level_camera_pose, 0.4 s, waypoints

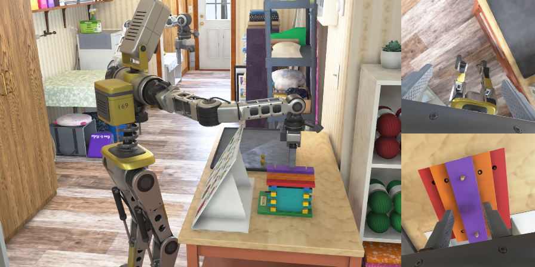R 309 619 1425, 0 100 0, -18 0 -98, 48. L -85 394 2152, 0 100 0, 57 0 -82, 110. Base. Camera 797, -1 34 94, 100 3 0
R577655606500600500482500402048 L479598788500600500557500418110 B500500500

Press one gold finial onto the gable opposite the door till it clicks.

R565652616500600500486500401034
